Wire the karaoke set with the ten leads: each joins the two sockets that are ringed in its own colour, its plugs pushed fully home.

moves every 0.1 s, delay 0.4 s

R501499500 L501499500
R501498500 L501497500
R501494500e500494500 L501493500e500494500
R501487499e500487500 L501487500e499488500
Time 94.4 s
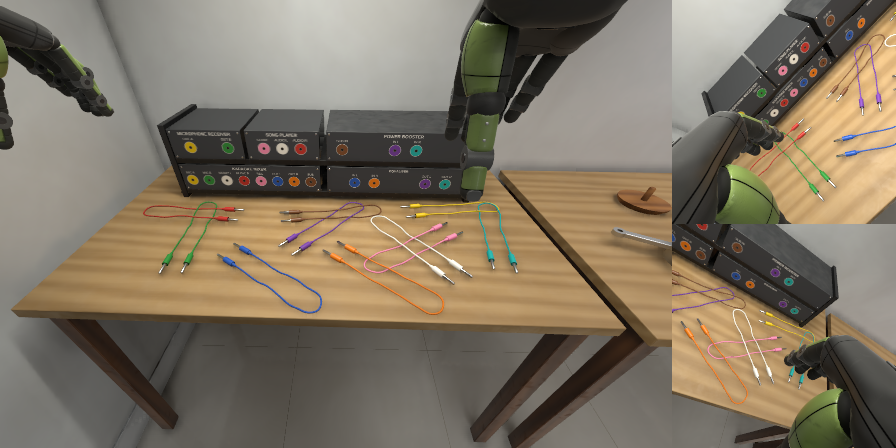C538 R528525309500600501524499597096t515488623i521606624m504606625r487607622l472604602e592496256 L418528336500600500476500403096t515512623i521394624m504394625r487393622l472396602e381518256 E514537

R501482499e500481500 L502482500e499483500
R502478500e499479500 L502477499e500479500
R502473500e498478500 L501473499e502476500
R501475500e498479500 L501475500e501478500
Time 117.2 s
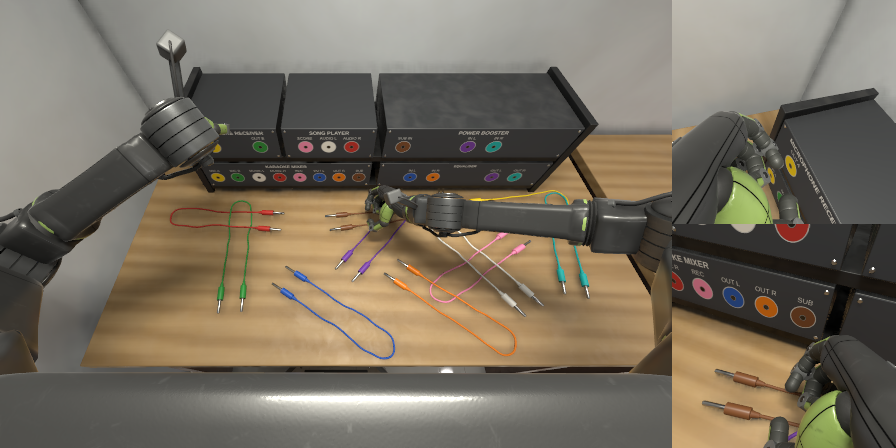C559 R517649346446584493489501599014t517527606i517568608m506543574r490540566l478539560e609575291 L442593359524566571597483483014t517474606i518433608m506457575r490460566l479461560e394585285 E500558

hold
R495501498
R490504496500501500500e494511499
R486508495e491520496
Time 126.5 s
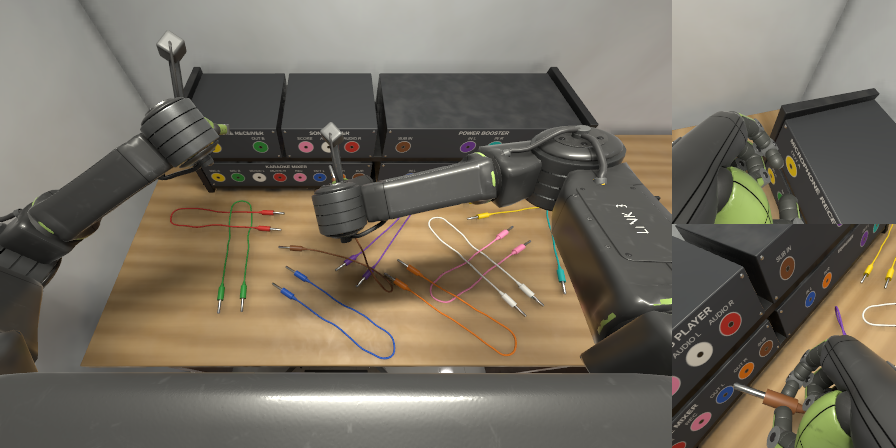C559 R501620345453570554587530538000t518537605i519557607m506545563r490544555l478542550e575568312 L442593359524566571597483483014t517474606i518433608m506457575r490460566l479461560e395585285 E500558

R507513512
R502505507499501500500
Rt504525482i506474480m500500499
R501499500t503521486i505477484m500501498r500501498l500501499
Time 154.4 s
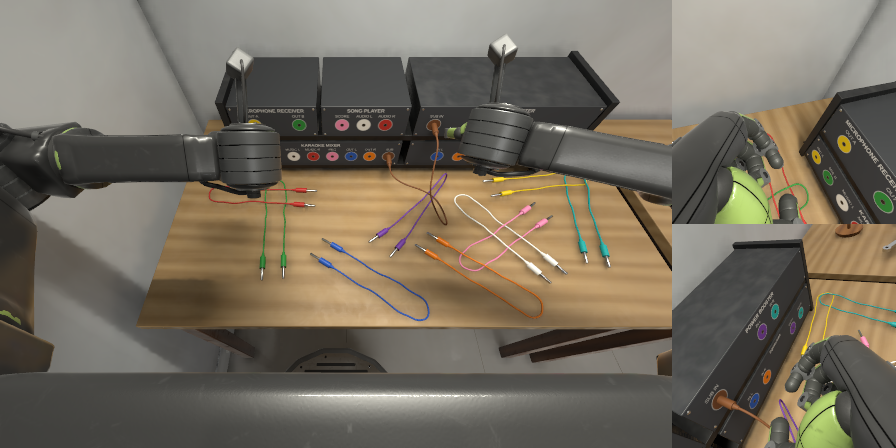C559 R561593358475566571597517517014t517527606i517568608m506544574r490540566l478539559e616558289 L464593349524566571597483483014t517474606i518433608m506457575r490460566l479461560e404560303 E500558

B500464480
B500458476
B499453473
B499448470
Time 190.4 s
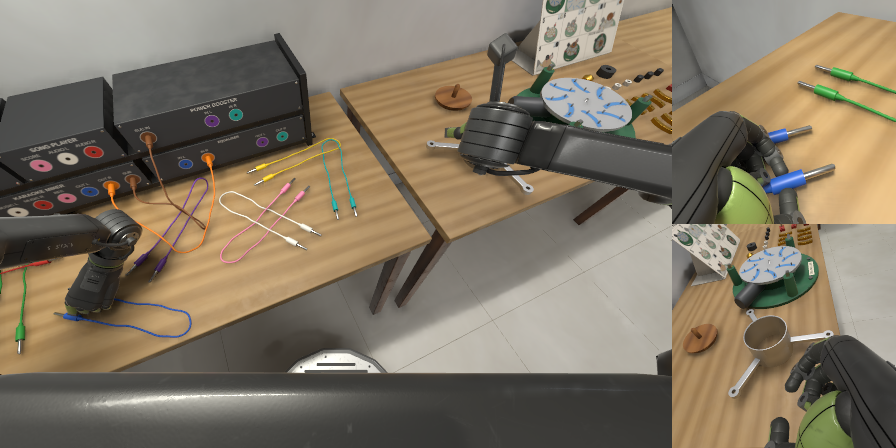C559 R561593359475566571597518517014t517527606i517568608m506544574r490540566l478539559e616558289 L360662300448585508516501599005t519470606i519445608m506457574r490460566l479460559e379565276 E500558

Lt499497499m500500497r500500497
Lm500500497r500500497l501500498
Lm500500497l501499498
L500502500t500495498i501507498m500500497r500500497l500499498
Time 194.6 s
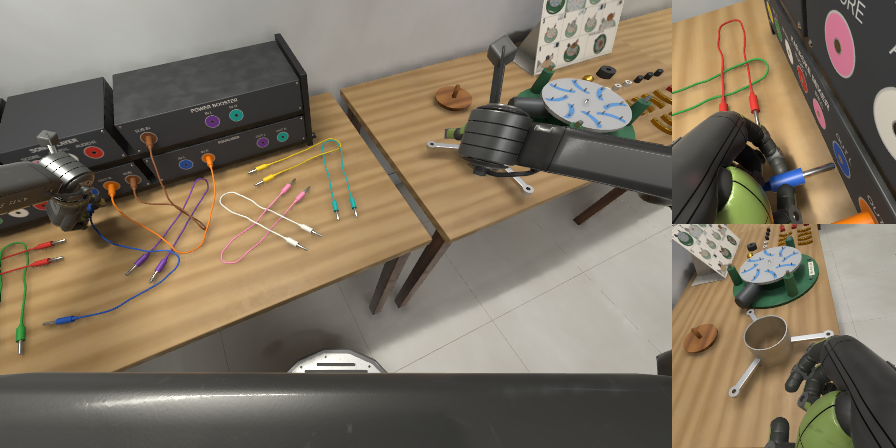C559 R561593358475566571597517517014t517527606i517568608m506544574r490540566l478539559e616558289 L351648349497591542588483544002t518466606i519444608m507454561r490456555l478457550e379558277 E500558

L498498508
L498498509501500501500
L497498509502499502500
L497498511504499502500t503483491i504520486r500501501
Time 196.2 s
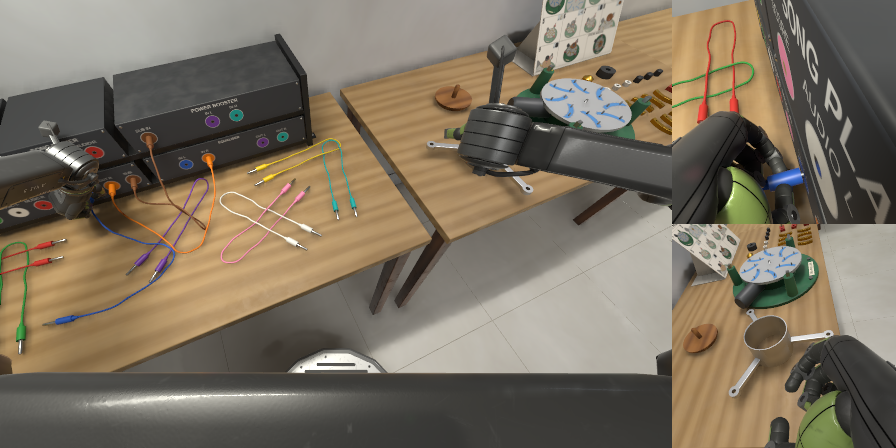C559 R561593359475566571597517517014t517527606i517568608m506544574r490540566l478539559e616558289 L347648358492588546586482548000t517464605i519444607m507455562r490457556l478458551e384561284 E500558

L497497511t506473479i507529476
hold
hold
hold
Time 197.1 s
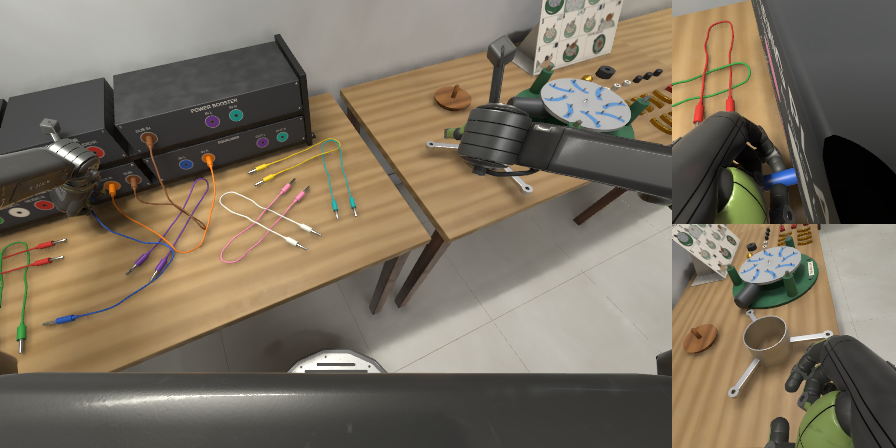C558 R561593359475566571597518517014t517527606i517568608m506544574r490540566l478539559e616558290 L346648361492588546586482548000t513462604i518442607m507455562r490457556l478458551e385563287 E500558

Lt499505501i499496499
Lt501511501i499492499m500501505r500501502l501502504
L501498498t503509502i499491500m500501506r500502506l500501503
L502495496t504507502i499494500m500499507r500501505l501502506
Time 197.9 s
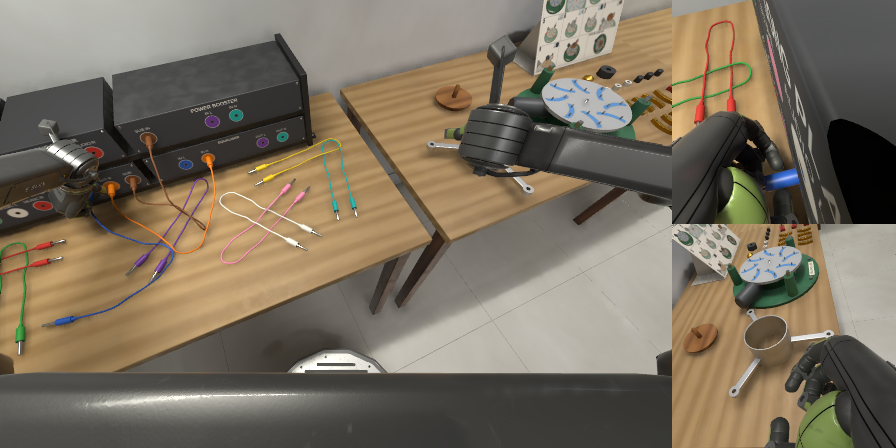C559 R561593358475566571597517517014t517527606i517568608m506544574r490540566l478539559e616558289 L346648359492588546586482549011t514470605i517433607m507456566r490458558l478460553e385562284 E500558

L512490457499480503500t499498500r500500502
L514495448498474504500r500500502l501500501
L513497443498470504500l501500501e493497488
L511498441498469504500r500500502e494497489
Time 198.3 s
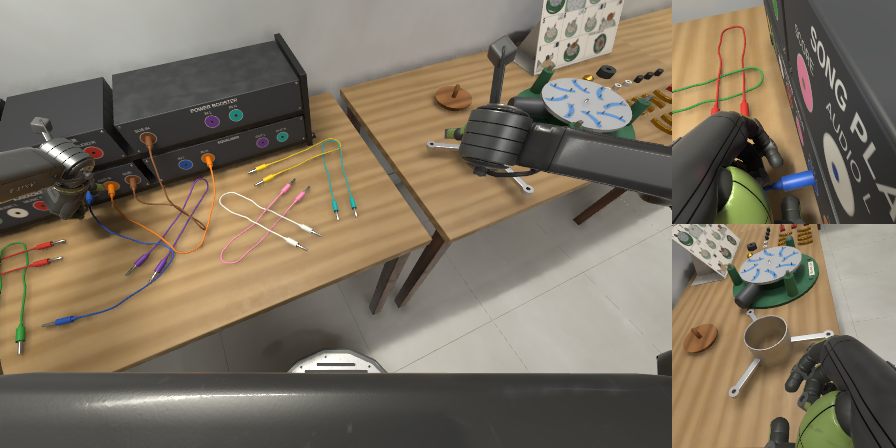C559 R561593358475566571597517517014t517527606i517568608m506544574r490540566l478539559e616558288 L348643354489588546584483552017t518476607i517432608m507456573r490459562l478460557e381558280 E500558

L511499440497469504500r500501501
L511500440497468504500
L510506443496468504500
L509513447495469503500
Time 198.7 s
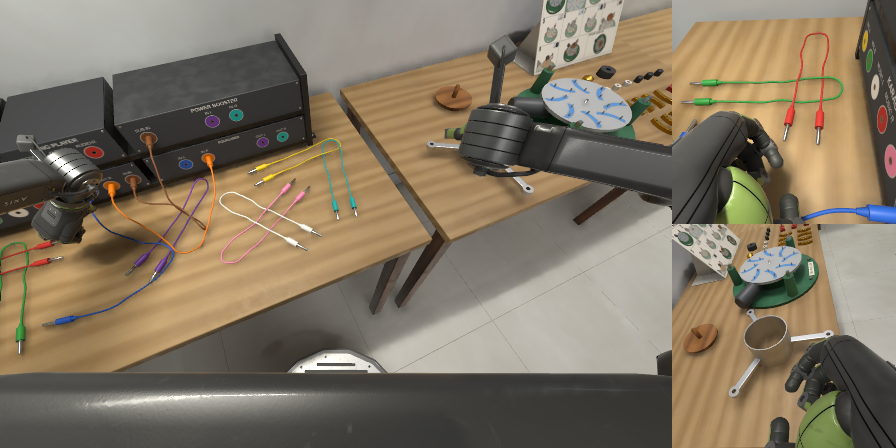C559 R561593358475566571597517517014t517527606i517568608m506544574r490540566l478539559e616558289 L352640333470588537561488578015t517474607i517432608m507456574r490459565l479461559e376554273 E500558

L508522454496470502500
L507527461496472502500
L506524473497479501500
L504516483498487500500
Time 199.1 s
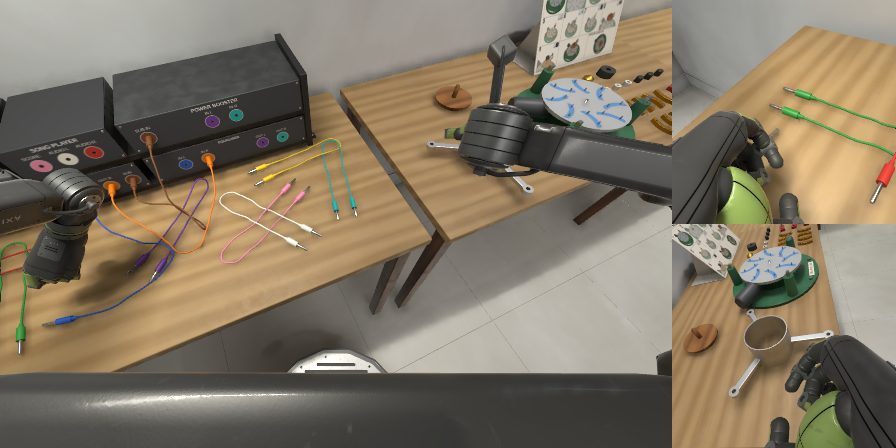C559 R561593359475566571597517517014t517527606i517568608m506544574r490540566l478539559e616558289 L356641307451586515520494598014t517474607i517432608m507456574r490460566l479461559e374555267 E500558

L503507491499494500500
hold
L501499499
hold
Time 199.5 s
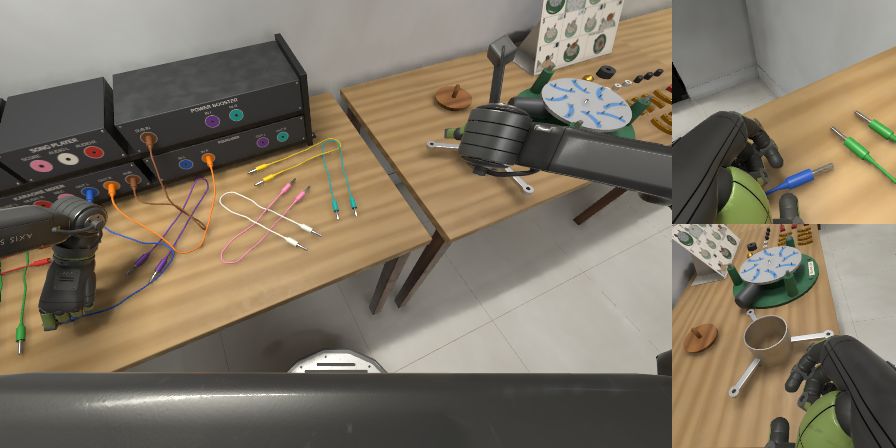C559 R561593359475566571597517517014t517527606i517568608m506544574r490540566l478539559e616558289 L359652290448585490481499598014t517474607i517432608m507456574r490460566l479461559e375561268 E500558

L500499499
L497502498
L493505497
L491510496501499500500
L490513495
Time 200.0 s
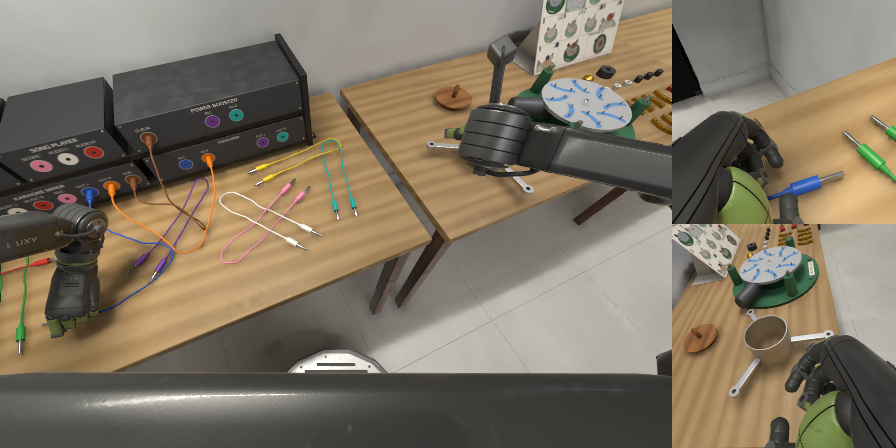C559 R561593359475566571597517517014t517527606i517568608m506544574r490540566l478539559e616558289 L359654287448585486475500597014t517474607i517432608m507456574r490460566l479461559e375562268 E500558

L493513496
L497512498
L500509499
L501504499
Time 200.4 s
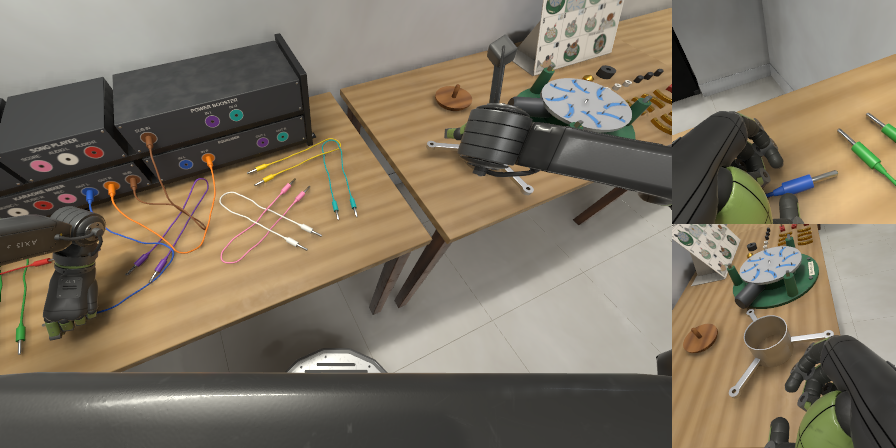C559 R561593359475566571597517517014t517527606i517568608m506544574r490540566l478539559e616558289 L357657287448585487475500597015t517474607i517432608m507456574r490460566l479461559e375563269 E500558

L501504499
Lm499500501
hold
Li499500501m499500502
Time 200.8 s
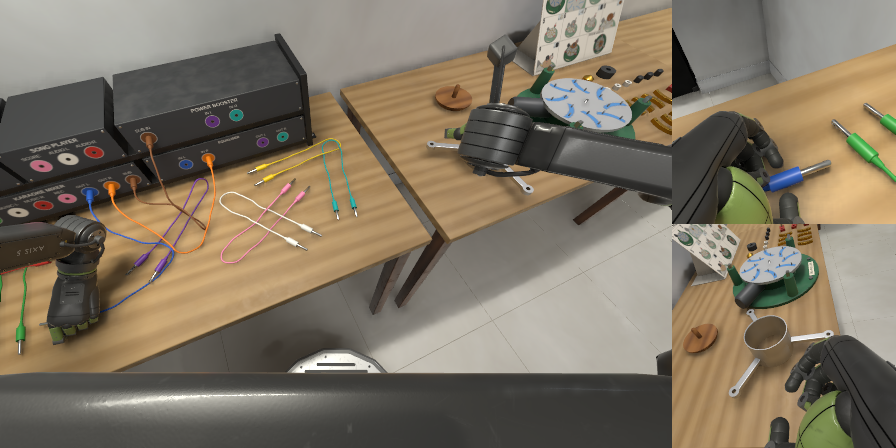C559 R561593359475566571597517517014t517527606i517568608m506544574r490540566l478539559e616558289 L354662286448585486474500597014t518474606i518432608m507456573r490460566l479461559e377566270 E500558

Lr500500501
Lt499495501i499504501m500500501
Lt499495500
Li500505500
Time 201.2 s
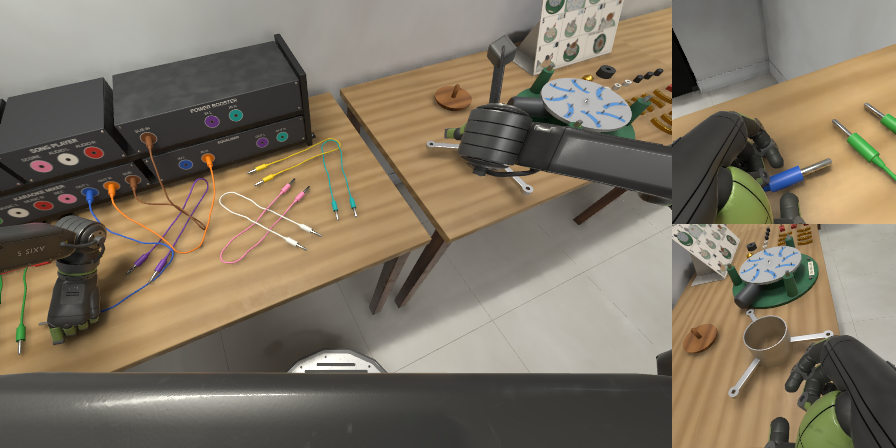C559 R561593359475566571597518517014t517527606i517568608m506544574r490540566l478539559e616558289 L354662286448585487475500597014t518474606i518433607m506456573r490460566l479461559e376566270 E500558

Li500505500
Lt499498500
Li500504501
Lt499503501i500504501
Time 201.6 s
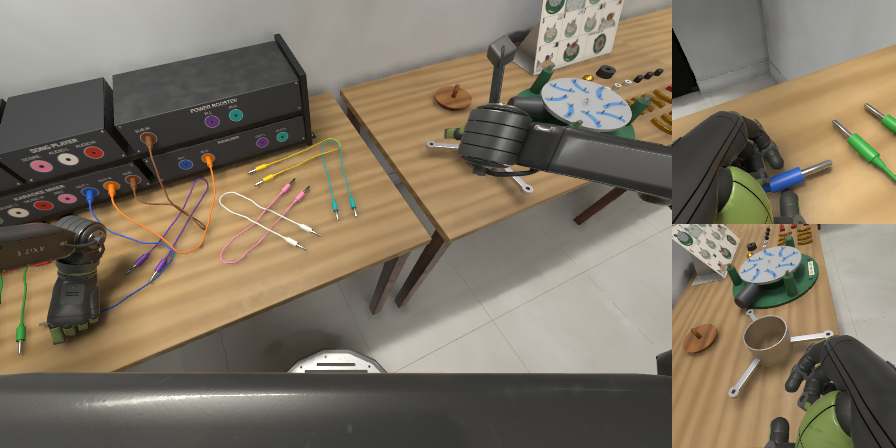C559 R561593359475566571597518517014t517527606i517568608m506544574r490540566l478539559e616558289 L354662286448585486475500597012t518472606i518434607m506457574r490460566l479461559e376566270 E500558

Li500504501
Lt499503500i500504500
Lt499499500i500501500r500500499
Lt499496499i500502499m500500497r500500497l500500498
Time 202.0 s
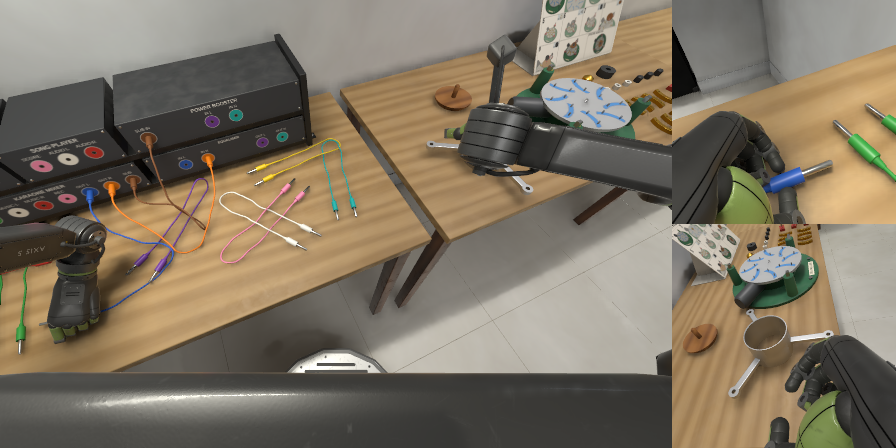C559 R561593359475566571597518517014t517527606i517568608m506544574r490540566l478539559e616558289 L354662286448585486474500597007t518469606i518438607m506457574r490460567l479461559e376567271 E500558

hold
Lt499496499i500502499m501500497r500500497l501500497
Li500502500m501500497r500500497
Lt499497500m500500497r500500497l501500498
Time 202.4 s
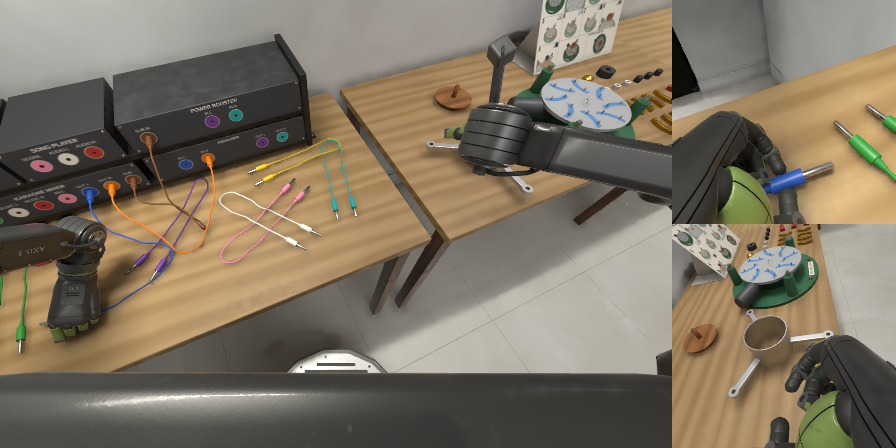C559 R561593359475566571597518517014t517527606i517568608m506544574r490540566l478539559e616558289 L354662285449585486474500597007t518470606i518441607m506457574r490460566l479461559e376567271 E500558

Lm500500497r500500497l500500498
Li500503500m500500497r500500497l500500498
L500502500t500497499i501504499m500500497l500500498
L500501500t500494498i501506498m500500497r500499497l500499498
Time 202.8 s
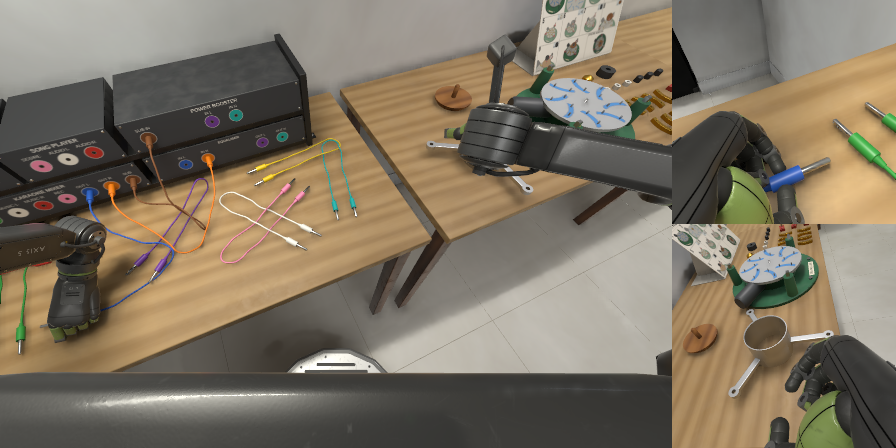C559 R561593359475566571597517517014t517527606i517568608m506544574r490540566l478539559e616558289 L354662286449585486475500597003t518467605i518441606m507456571r490460563l479461557e376567271 E500558

L500500499i501506498l500499498
Lt500494498i501507498m500499498
Lt500493498m500499498r500499498l500499499
hold
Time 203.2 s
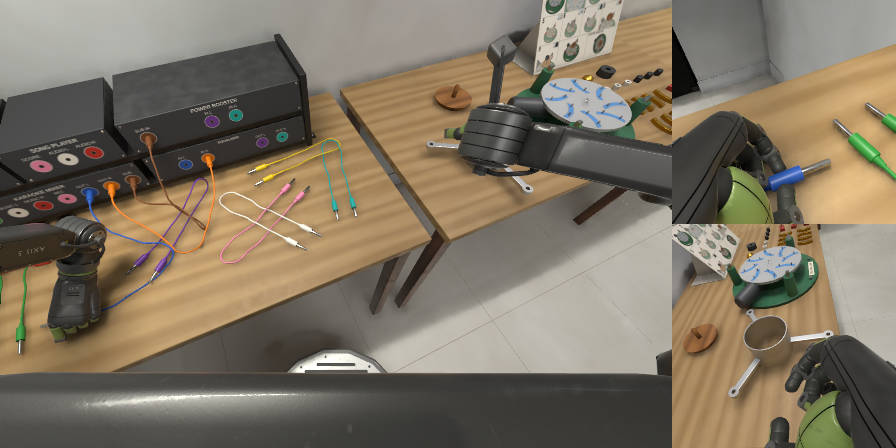C559 R561593359475566571597518517014t517527606i517568608m506544574r490540566l478539559e616558289 L354662286449585486474500597002t518466605i518442606m507456567r490460560l479461554e376567270 E500558

hold
Lt500493497r499499499l500499499
hold
hold
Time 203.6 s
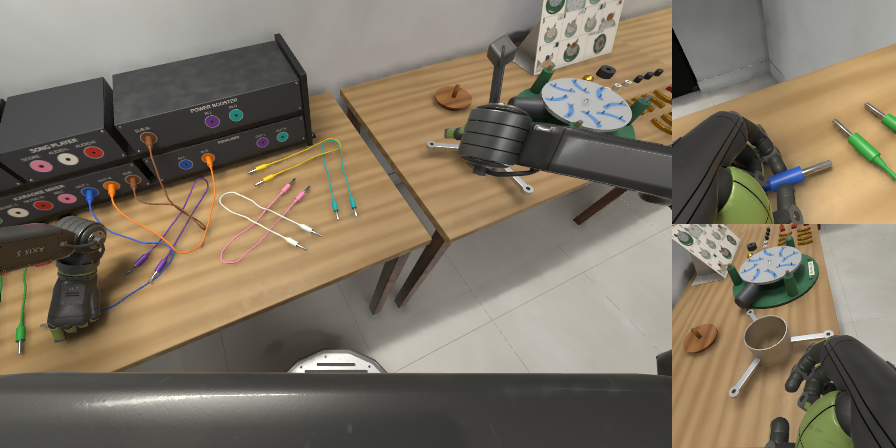C559 R561593359475566571597517517014t517527606i517568608m506544574r490540566l478539559e616558289 L354662285449585487475500597002t518466605i519442607m507456564r490459558l479460552e376566270 E500558

L500498499t501485492i502513492m500500501r500499501l501501501
L501495500t503476484i505522484
L502487502500502500500t504472480i505525480r500499500e497491498
L505478505501505500500t504476484i503522483m500499498r500499498l500499499e495485497
L510468512502511500500t504479488i503519488l500499498e493482492
L515460519502517500500t504484491i503516491m500499497r500499498
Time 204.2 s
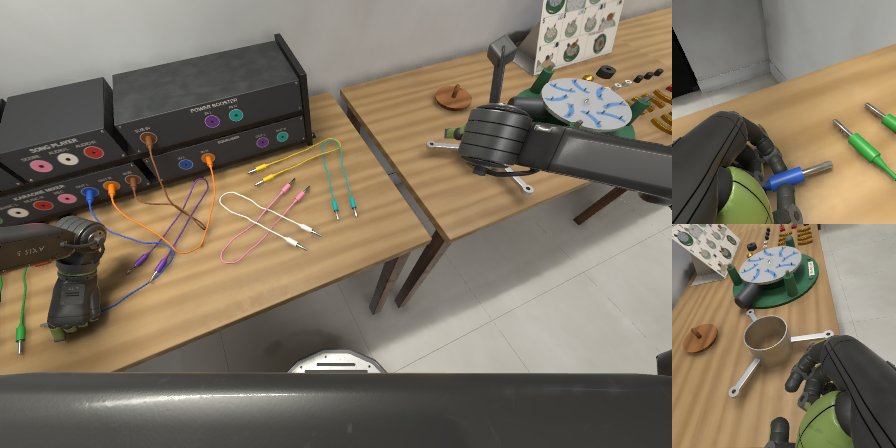C559 R561593359475566571597517517014t517527606i517568608m506544574r490540566l478539559e616558289 L354662285449585487475500597001t518465605i520443607m507455563r490458556l478458551e376566270 E500558

L521462528502521500500i503515491m500500499
L526469536503524500500t505481488i504518488
L531481544503525500500t505478485i505521485m500500501
L533492548503524499500t505475483i506523483
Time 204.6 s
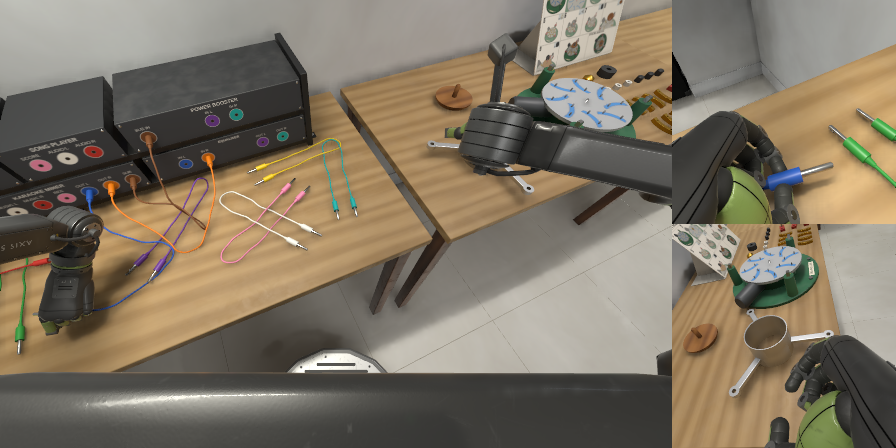C559 R561593359475566571597517517014t517527606i517568608m506544574r490540566l478539559e616558289 L357653289448585492483499599000t516464605i519443607m506455562r490457556l478458551e374560267 E500558

L534497549503524499500i505523483
L535498549503524498500t503479487i504519487m500500499
L536499550503525498500t503483490i504516490l500499499e520499531
L535499550503525498500t503486492i503514492e522498531
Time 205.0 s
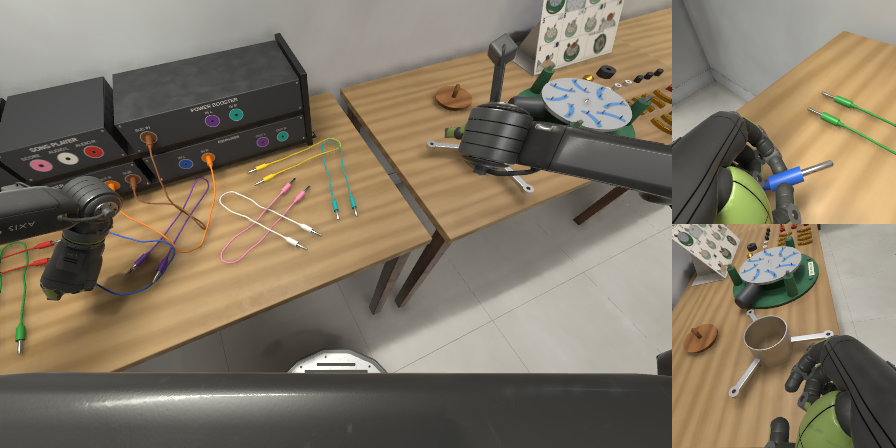C559 R561593359476566571597517517014t517527606i517568608m506544574r490540566l478539559e616558289 L365641302449585511513495599000t517464606i519443607m507455561r490456555l478458550e375555269 E500558

L534499550502524498500m500500501l500500501
L534500549502524498500t503484491i503515491
L533503549502524497500t503480488i504518488r500500501
L531508547502524497500t503477485i505520485
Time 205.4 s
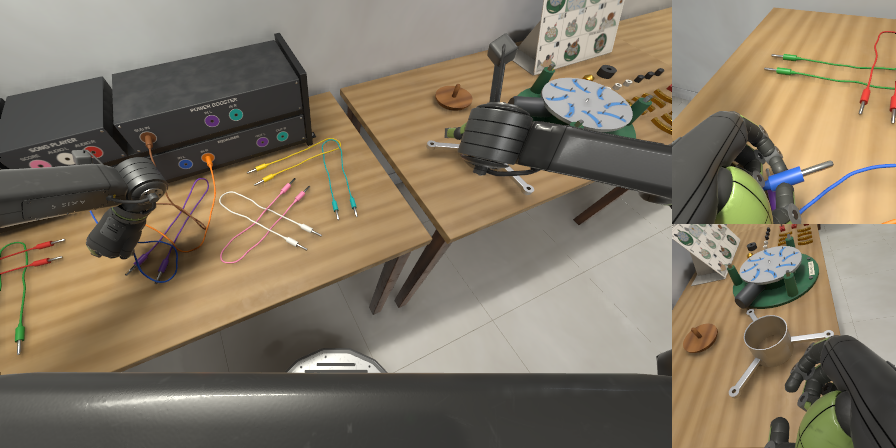C559 R561593359475566571597517517014t517527606i517568608m506544574r490540566l478539559e616558289 L381640325459586532548490587000t517464606i519443607m507454562r490456555l478458550e382556282 E500558

L523512542502520497500t503474482i505524482
L515514535501515498500t504472479i506526479
L506511524501508499500t505470477i507527477
L500506514501503499500
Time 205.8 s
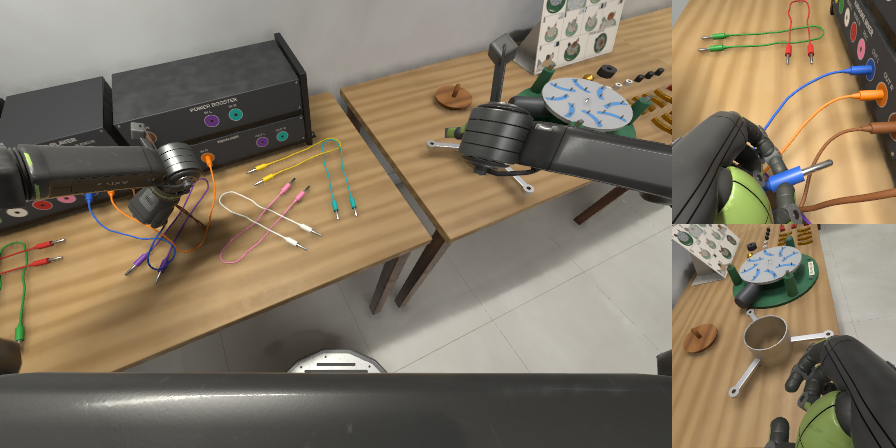C559 R561593358475566571597517517014t517527606i517568608m506544574r490540566l478539559e616558289 L398641351479586547579486560001t518465606i519443607m506454562r490456555l478458551e391556293 E500558

L498501506t505472478i506527478
L499499500500500500500t505475482i506525482m500500499r500500499l500500499
Lt504479486i505522486m500499498r499499498l500499498
Lt503482489i504518489
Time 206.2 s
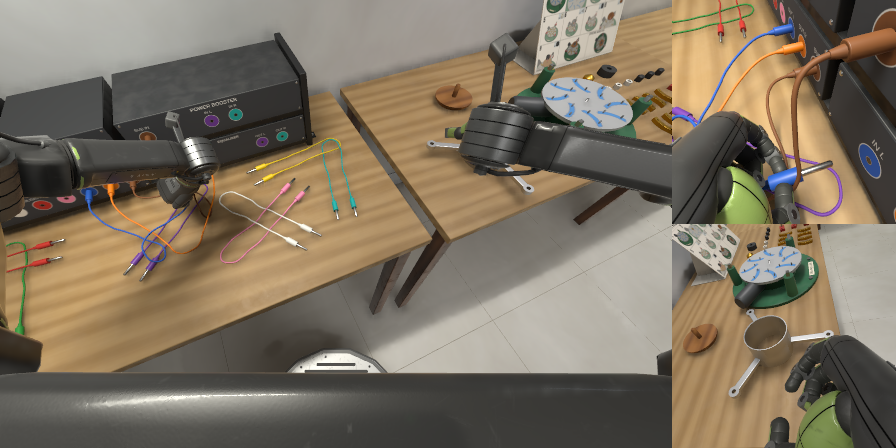C559 R561593358475566571597517517014t517527606i517568608m506544574r490540566l478539559e616558288 L406646367493585552590483540000t517463605i519443607m506454562r490456556l478458551e399560299 E500558

Lt502485492i503516491m500500499r500500499
Lm500501501l501501501
L499499499
L498499499t503484491m500501502r500500501
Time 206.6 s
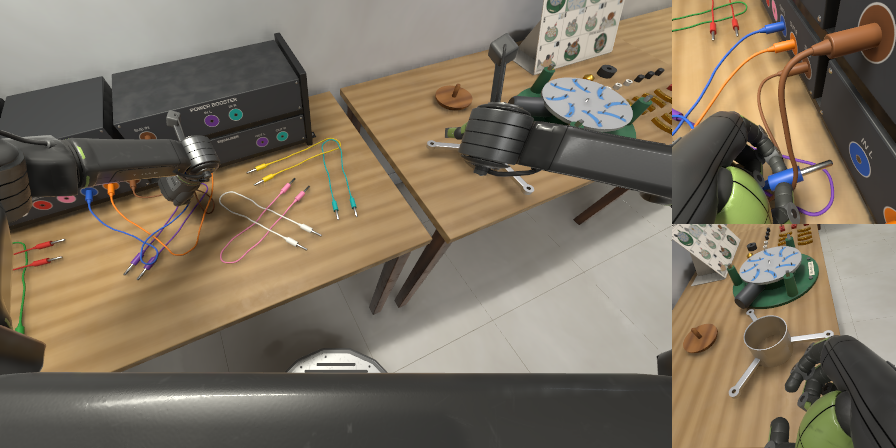C559 R561593358475566571597517517014t517527606i517568608m506544574r490540566l478539559e616558288 L405647369494585552590483540000t517463605i519443607m507454562r490456555l478458550e400561300 E500558

hold
hold
hold
L501499501498498499500
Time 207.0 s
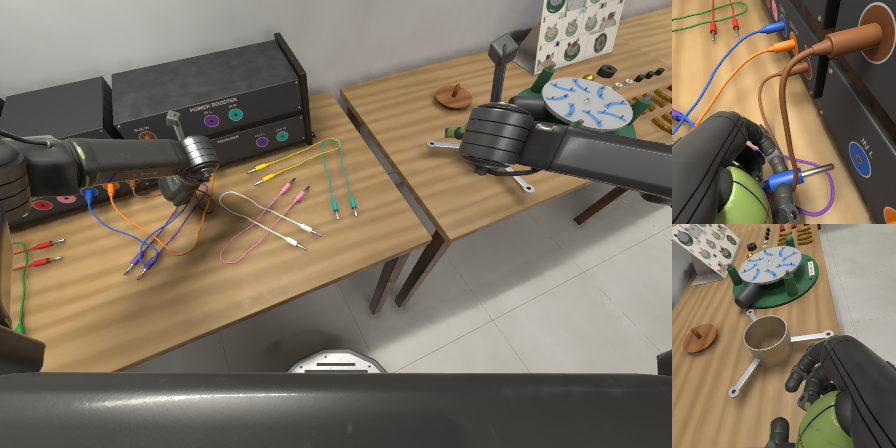C559 R561593358475566571597517517014t517527606i517568608m506544574r490540566l478539559e616558288 L405647369494585552590483540000t516464606i519443608m507454561r490456554l478458550e400561300 E500558

L501499504495496498500
L501499508494494497500
L500498510494494497500
L500498508495496498500
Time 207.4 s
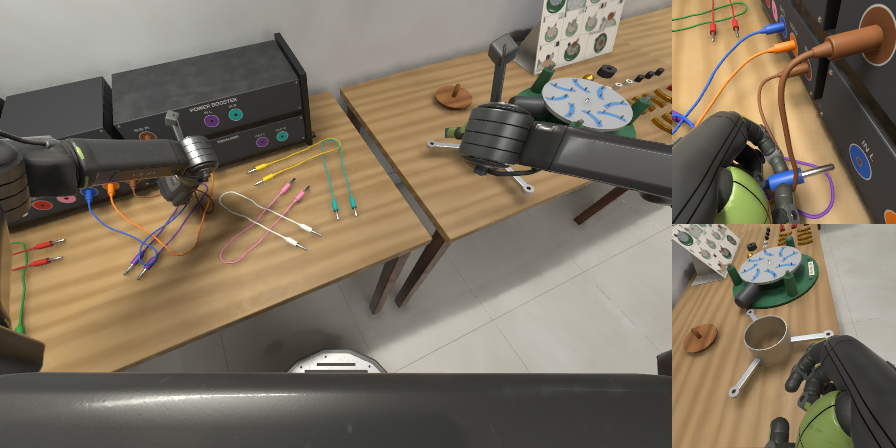C559 R561593358475566571597517517014t517527606i517568608m506544574r490540566l478539559e616558288 L405647369494585552590483540000t516464606i519443608m507455562r490456555l478458550e400561300 E500558

L500499505497498499500
hold
hold
hold
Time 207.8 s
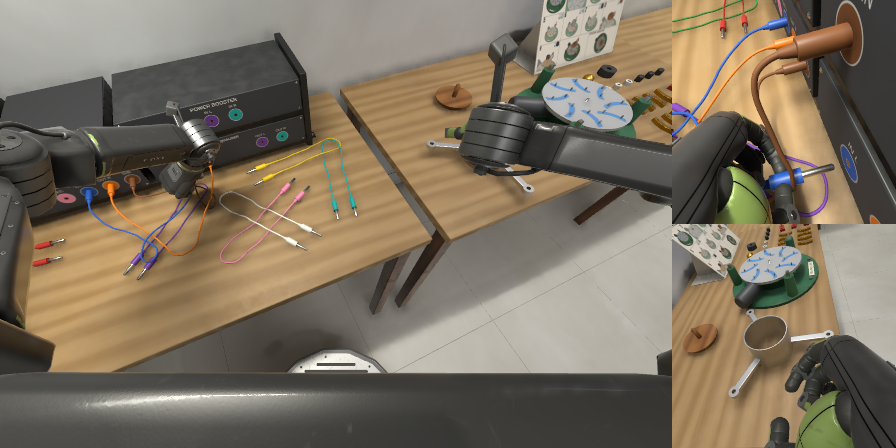C559 R561593358475566571597517517014t517527606i517568608m506544574r490540566l478539559e616558288 L405647372493590543586483549000t516464606i519443608m507455562r490456555l478458550e405562303 E500558

hold
L499498501
L498498502499499500500
L497498504
L497499506
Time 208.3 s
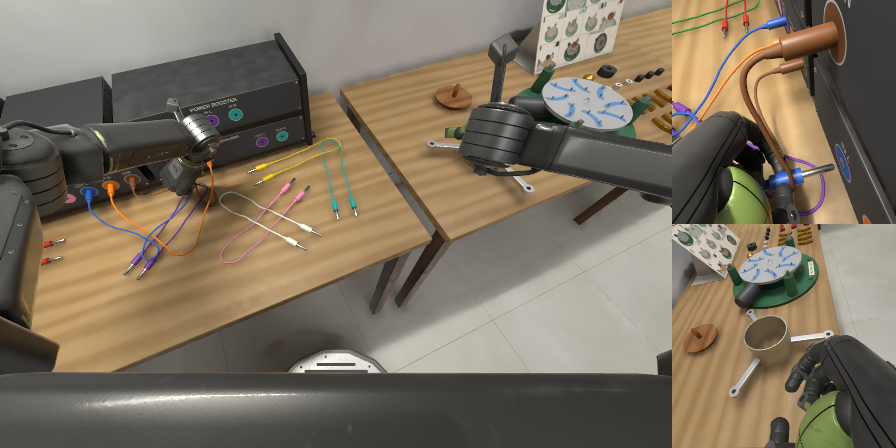C559 R561593358475566571597517517014t517527606i517568608m506544574r490540566l478539559e616558288 L405647373493591541585483550000t516464606i519443608m507455562r490456555l478458550e407563304 E500558

L497499508
L497498508
L497498508502500500500
L497499509503500501500
